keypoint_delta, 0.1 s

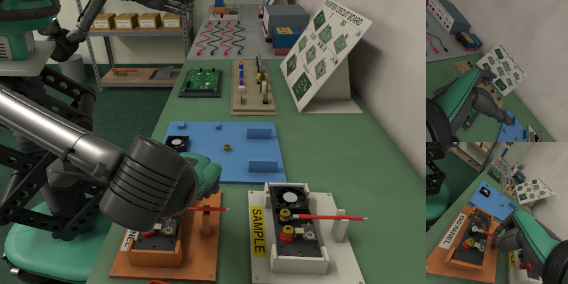R -51 339 326, 3 98 18, 20 -18 96, 0, tips 15 39 123, 17 53 125, 6 45 63, -10 43 56, -22 42 51. L -114 131 941, 64 21 -74, -73 -13 -67, 96, tips 15 12 123, 21 -106 124, 4 -106 125, -13 -107 122, -28 -104 102. Camera 399, -1 56 83, 100 3 0

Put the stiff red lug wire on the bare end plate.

R501502501t505526488i505474486m500500500r500500500l500500500 L500500500
